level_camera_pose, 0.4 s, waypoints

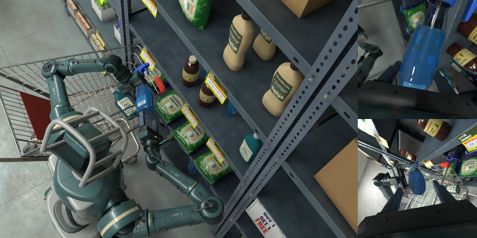R -30 1458 782, -14 15 98, 61 79 -3, 77. L -51 1480 903, 62 73 -28, 79 -58 21, 84. Base. Camera 2522, 6 88 47, 100 -7 0
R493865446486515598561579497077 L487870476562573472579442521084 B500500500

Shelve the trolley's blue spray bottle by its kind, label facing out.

R490866456486515598561579496077 L487870476562573472578442521071
